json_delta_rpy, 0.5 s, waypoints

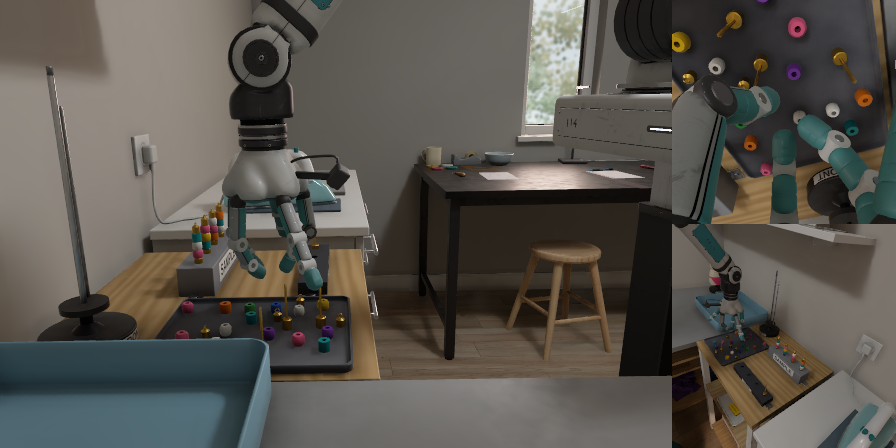R 628 35 106, 0 -1 -100, 99 10 -1, 21, tips 0 -19 146, 110 -35 132, 11 15 146, -10 15 147, -111 -36 131. Base. Camera 632 669 313, -14 -96 -24, -99 15 -2

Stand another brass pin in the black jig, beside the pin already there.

{"arm": {"position": {"x": 15.5, "y": 55.6, "z": -11.1}, "rotation": {"roll": 0.4, "pitch": -0.3, "yaw": 9.2}, "thumb": {"thumb_x": 0.0, "thumb_y": 0.7, "thumb_z": 0.1}, "index": {"index_x": 3.3, "index_y": -1.1, "index_z": -3.4}, "middle": {"middle_x": 0.0, "middle_y": -0.2, "middle_z": 0.0}, "ring": {"ring_x": -0.3, "ring_y": -0.7, "ring_z": -0.2}, "little": {"little_x": -2.0, "little_y": -0.6, "little_z": -2.0}}, "base": {"forward": -0.1, "left": 0.0, "turn_left": 0.0}}
